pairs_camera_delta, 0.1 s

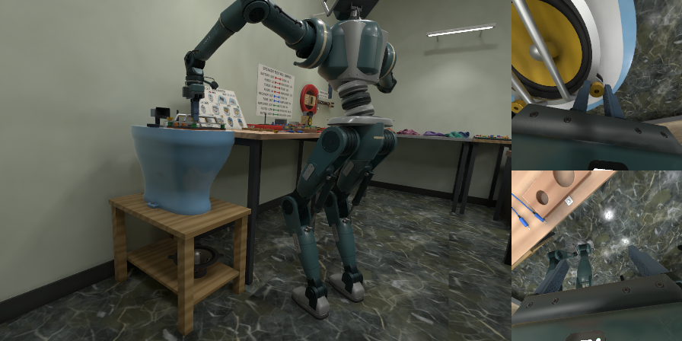R 493 -442 1558, -5 98 17, 86 -5 51, 110. L -236 -203 998, -5 98 18, 43 18 -88, 24. Base. Camera 846, 5 -98 -18

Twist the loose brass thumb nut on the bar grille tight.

R: position x=+0 y=+0 z=+0 rotation rx=+0.0 ry=-0.1 rz=+0.0 | L: position x=-1 y=-1 z=-1 rotation rx=-1.4 ry=+27.5 rz=+5.1 grip=-24 | base forward=+0 left=+0 turn_left=+0.0
